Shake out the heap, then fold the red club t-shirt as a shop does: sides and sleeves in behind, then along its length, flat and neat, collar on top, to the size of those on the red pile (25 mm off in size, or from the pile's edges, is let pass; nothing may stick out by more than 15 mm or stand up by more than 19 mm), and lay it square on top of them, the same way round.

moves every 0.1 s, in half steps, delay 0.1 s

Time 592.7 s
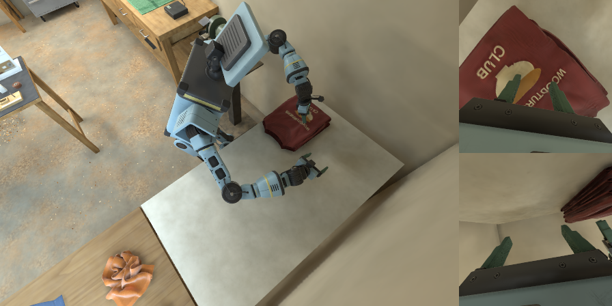C561 R598785385571541557437501578101e483763336 L592785455525596489460500408059e549709529

L500510500
L500512500
L502512499
L502512499
L500512500
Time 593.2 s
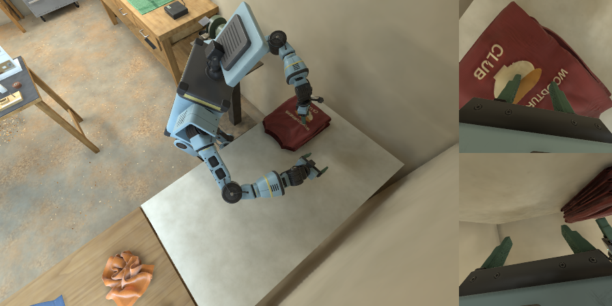C561 R598785385571541557437501578101e483763336 L592787455525596489460500408059e549711529

L500512500
L500512500
L500512500
L500512500
L500512500
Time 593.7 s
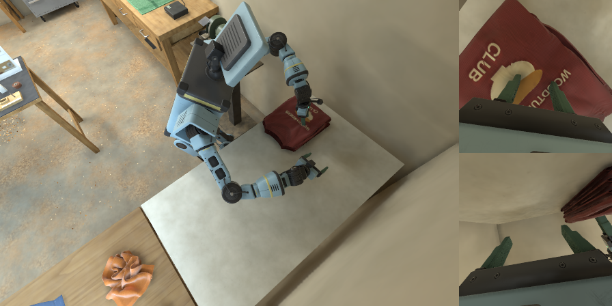C561 R598785385571541557437501578101e483763336 L592791455525596489460500408058e549713528

L500512500
L500512500
L500514500501498502500
L500514500
L500500500500500500500
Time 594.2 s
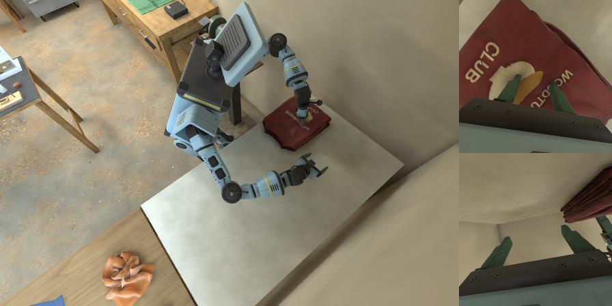C561 R598785385571541557437501578101e483763337 L592792455526596490461501408059e549713527

hold
hold
hold
hold
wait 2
L497486502500500503500
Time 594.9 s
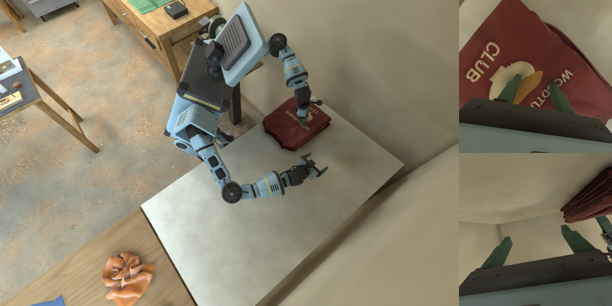C561 R598785385571541557437501578101e483763336 L592792455526596490461501408059e549713528

L492466503500502503504
L487442502502504503500
L481426502508508507508
L478416501513514510500e490454490
L477418500517520512508e490454477
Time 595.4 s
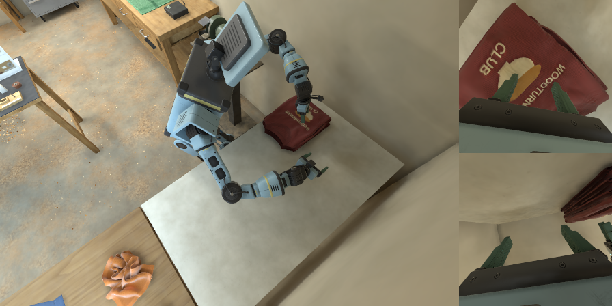C561 R598785385571541557437501578101e483763336 L588776455520598494455503411070e548705529

L476418495518520514500e490460470
L475420494519520516508e489464463
L474424492521520514500e487466460
L474420489520520513508e485464454
L473422488520520513500
